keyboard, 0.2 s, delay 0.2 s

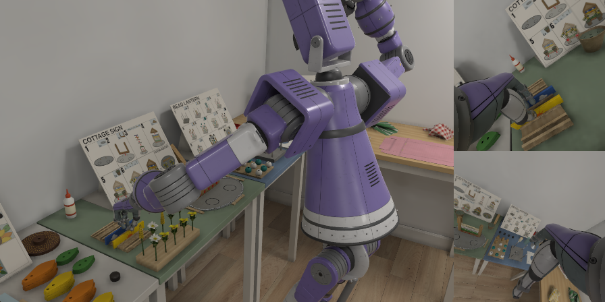R 369 211 1530, 0 100 0, -68 0 73, 96, tips 15 -12 123, 21 106 124, 4 106 125, -13 107 122. L -327 744 1124, -10 99 6, 85 11 -52, 12, tips 14 -33 124, 24 -61 126, 6 -61 125, -10 -40 66. Base. Camera 799, 0 39 92, 100 0 0

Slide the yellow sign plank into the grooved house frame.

L> f9
